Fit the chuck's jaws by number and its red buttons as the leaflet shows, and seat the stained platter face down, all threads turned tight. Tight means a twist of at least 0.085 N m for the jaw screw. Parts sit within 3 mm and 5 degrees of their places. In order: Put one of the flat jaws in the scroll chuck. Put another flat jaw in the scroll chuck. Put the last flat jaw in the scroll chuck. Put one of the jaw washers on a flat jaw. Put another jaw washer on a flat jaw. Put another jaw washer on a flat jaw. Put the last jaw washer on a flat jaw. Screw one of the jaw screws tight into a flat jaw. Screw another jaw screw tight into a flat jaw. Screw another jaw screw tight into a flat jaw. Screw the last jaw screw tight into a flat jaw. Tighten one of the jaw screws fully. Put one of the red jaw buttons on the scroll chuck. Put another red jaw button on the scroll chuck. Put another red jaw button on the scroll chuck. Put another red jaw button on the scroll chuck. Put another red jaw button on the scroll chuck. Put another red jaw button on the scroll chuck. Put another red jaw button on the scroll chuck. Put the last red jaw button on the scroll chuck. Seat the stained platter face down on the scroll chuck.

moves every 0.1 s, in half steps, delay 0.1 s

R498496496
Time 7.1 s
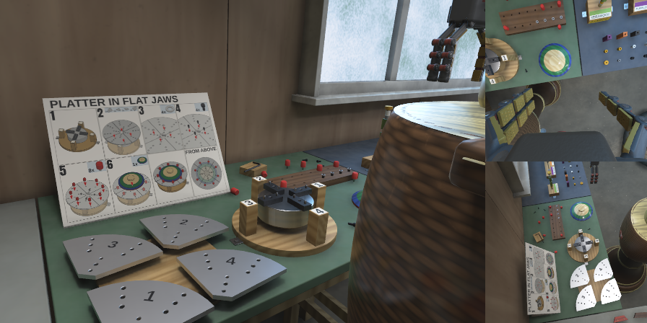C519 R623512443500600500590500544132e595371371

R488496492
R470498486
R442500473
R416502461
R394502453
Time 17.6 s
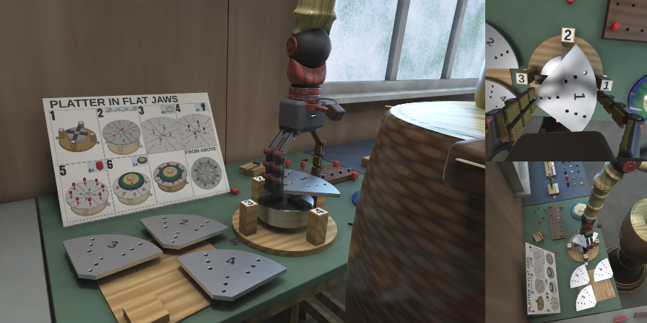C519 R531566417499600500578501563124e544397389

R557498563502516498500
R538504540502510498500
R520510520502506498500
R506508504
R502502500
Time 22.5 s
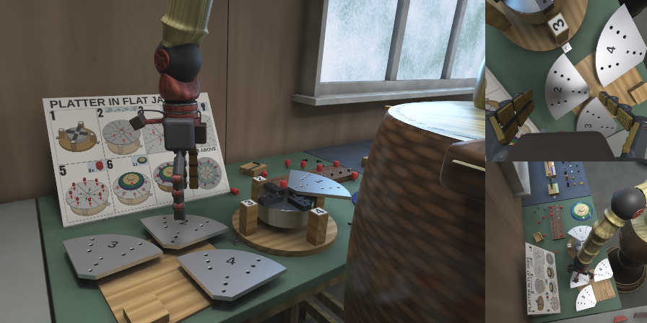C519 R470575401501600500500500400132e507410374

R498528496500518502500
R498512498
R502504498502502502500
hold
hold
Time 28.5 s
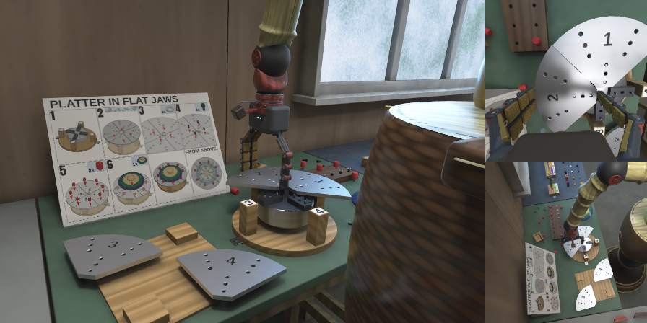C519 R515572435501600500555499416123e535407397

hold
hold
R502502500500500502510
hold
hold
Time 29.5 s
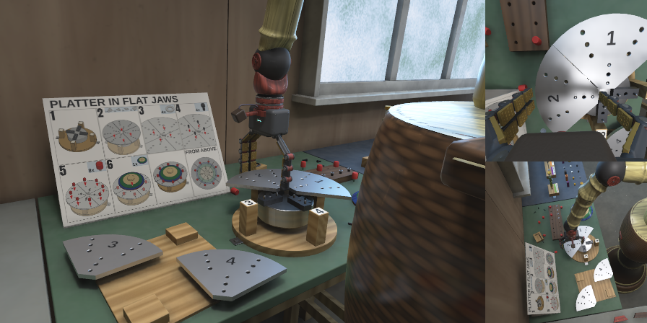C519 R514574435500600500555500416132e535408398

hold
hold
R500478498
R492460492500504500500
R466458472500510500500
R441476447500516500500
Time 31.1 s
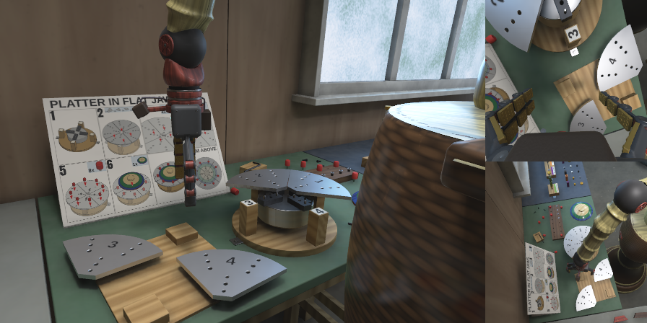C519 R470568401501600501520500402132e509405372

R407496425498522502500
R411500427498522502500
R421514433500522502500
R433530445500522502500
R454548462500518502500
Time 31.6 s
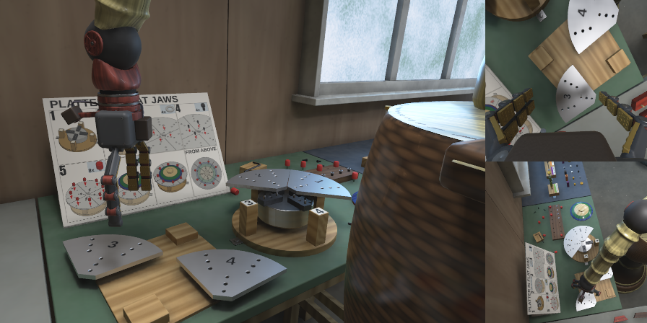C519 R447569383501600500500500400132e497409360

R472556478498514502500
R488550488498510502500
R496534494
R502514496
R504502498
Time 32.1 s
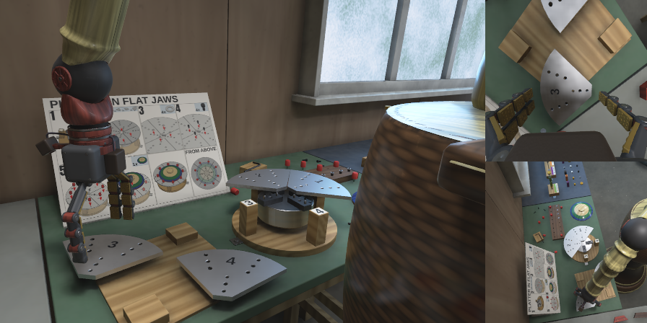C519 R439581377501600500489500401132e489421357

hold
hold
hold
hold
hold
hold
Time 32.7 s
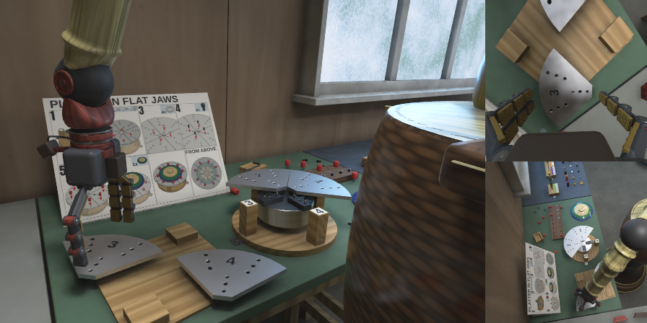C519 R439582377500600500489500401132e489421358

R502508500500502502500
R502520500
R502526500
R500520502
R502516500502500502500
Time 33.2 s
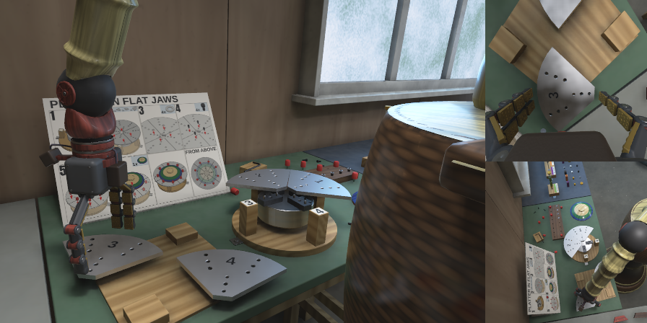C519 R439586377500600500488500401132e488424358

R504514498
R504506498
hold
hold
R502496500500500500482
hold
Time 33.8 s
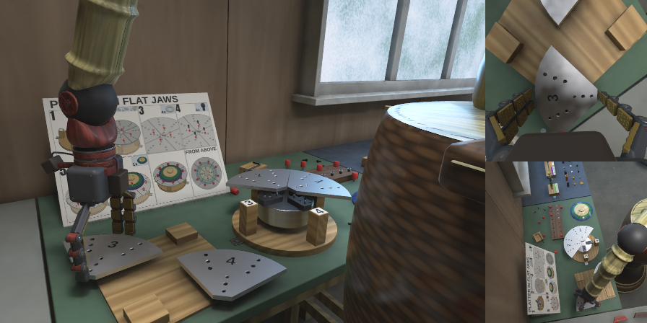C519 R439589377499600500488500401132e487427358

hold
hold
hold
hold
hold
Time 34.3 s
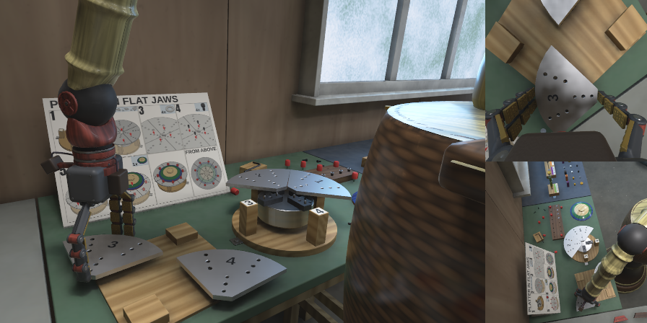C519 R439589377499600500488500401124e487427358

hold
hold
hold
hold
hold
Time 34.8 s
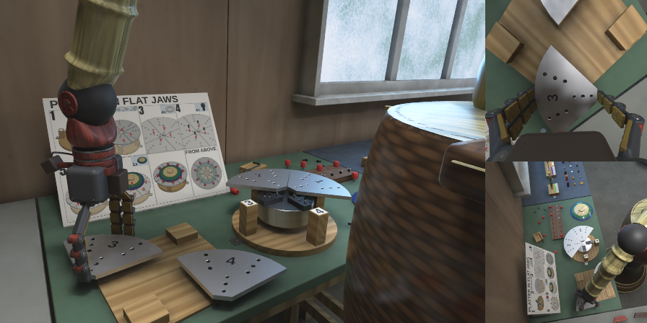C519 R439589377499600500488500401123e487427358

R502476500
R504452500500494500500
R512422504500472500500
R528406508500448500500
R546410518500428500500
R566426529500418498500
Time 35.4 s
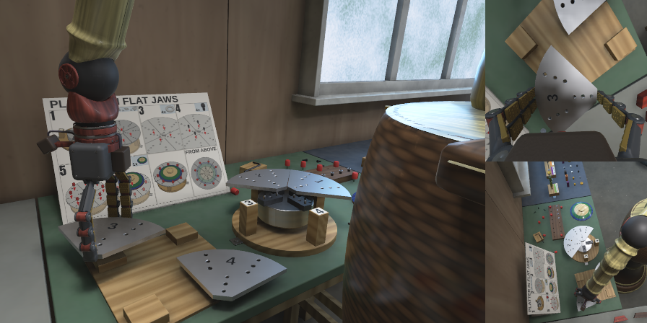C519 R441577378499600500506501400123e492416358

R586458537500412498500
R600480545500412498500
R610494547500412498500
R610494547500412498500
R612494545500412498500
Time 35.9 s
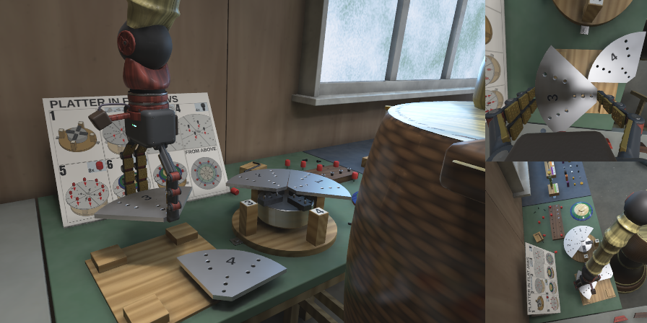C519 R462568387499600500573501431123e505404364

R612496545500412498500
R610494547500412498500
R608496547502412500500
R606494545502416500500
R602496541502422498500
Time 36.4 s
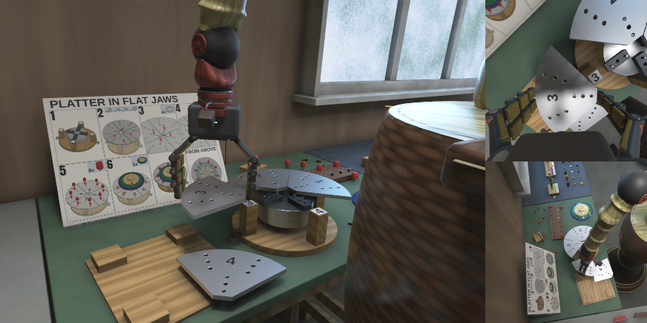C519 R489567399499600500600501501123e518400374

R584494537502432498500
R568498529500446498500
R542504518500466498500
R522510508500482498500
hold
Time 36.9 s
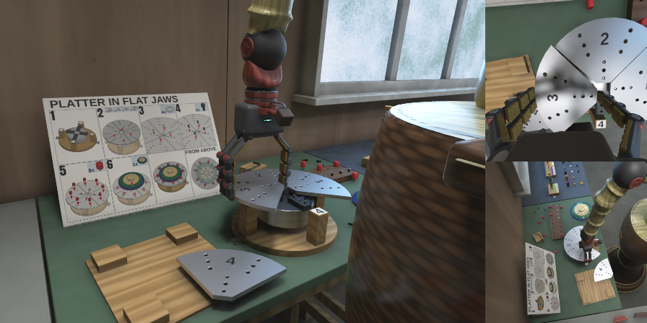C519 R508568407500600499585501552123e529399382

R502500500
hold
hold
hold
hold
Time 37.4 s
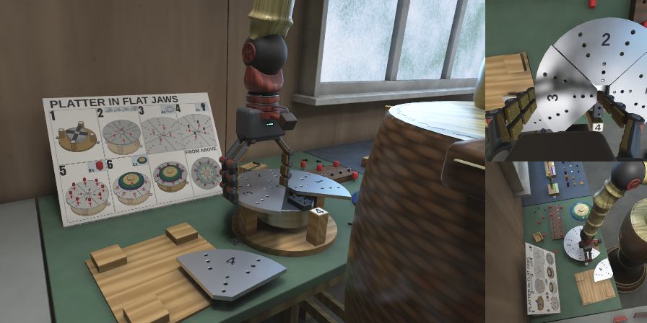C519 R509570408500600500584500554123e529400383

hold
hold
R502500498
R502506500
R504510500
R504510500
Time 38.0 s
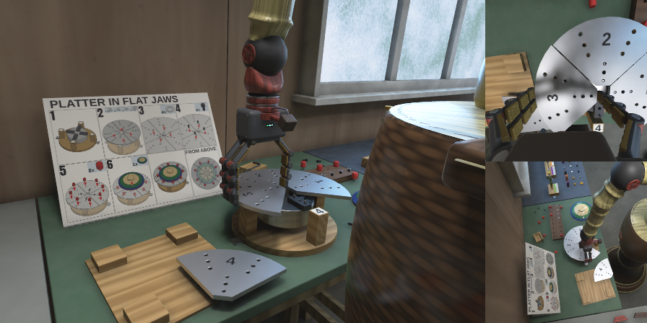C519 R509570408500600500584500554123e528401383

R502508498
R502508498
R502504500
hold
hold
